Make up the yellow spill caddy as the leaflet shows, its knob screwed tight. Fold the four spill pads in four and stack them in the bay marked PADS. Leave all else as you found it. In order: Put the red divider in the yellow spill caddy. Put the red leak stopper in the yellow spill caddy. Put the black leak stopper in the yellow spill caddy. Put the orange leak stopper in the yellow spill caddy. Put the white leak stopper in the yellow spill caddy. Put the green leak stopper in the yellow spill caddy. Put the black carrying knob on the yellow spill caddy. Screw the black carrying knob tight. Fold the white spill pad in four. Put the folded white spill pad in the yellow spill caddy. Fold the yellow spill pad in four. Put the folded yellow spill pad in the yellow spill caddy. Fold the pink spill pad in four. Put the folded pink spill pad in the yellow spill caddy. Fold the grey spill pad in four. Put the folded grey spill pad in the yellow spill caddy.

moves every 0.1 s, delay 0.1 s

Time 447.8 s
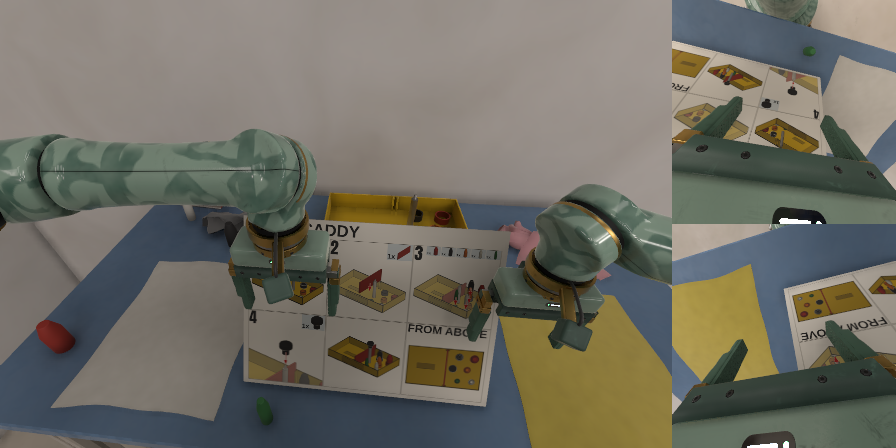C539 R565606313500600501401500511110e621550267 L482592317500600499401500511110e410537309 E506539

hold
R501499498 L496497499
R502497495 L489492499
R503494492 L481487500
R504492490 L475483500
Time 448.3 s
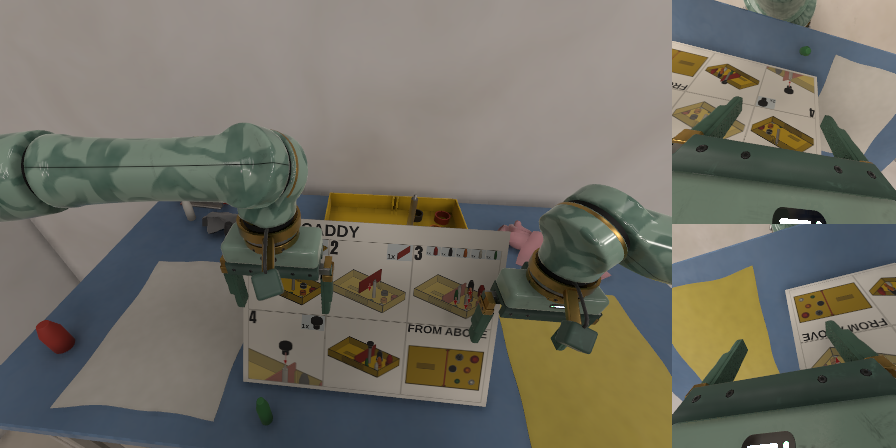C539 R565605312500600501401500511110e621550266 L479590317500600499401500511110e407536308 E506539

R505492488 L470482500
R506491487 L465483500
R507490486 L461487503
R507490486 L459493505
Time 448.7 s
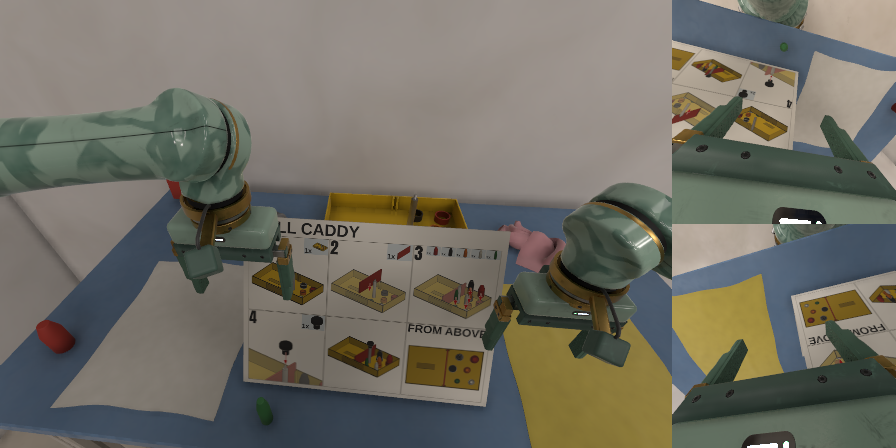C539 R568602307500600501401500511110e624548262 L465583318500600500401500511110e396532302 E506539

R507490486 L458497507
R507490486 L457499508
R506491486 L457500508
R506491485 L457500508
